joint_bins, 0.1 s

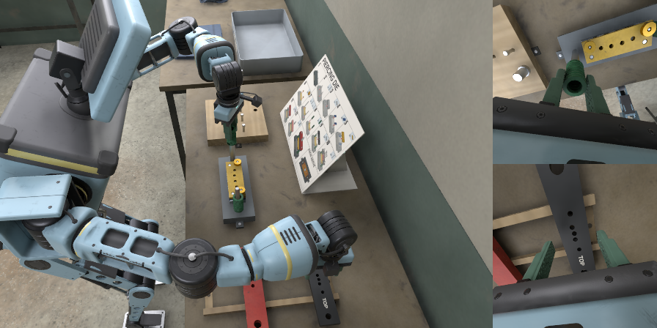R joints 116 30 -87 45 87 -89 -75, 677 -338 888, 0 0 -100, 100 0 0, 66. L joints 132 30 -91 103 102 -93 44, 481 108 1001, 1 0 -100, -50 -87 -1, 31. Torso joints 384. Base. Camera 446 -709 1757, 7 66 -75, 99 -11 -1

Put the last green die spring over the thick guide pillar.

128 128 128 128 128 128 128 153 125 129 127 129 125 130 128 0 128 128 128 128
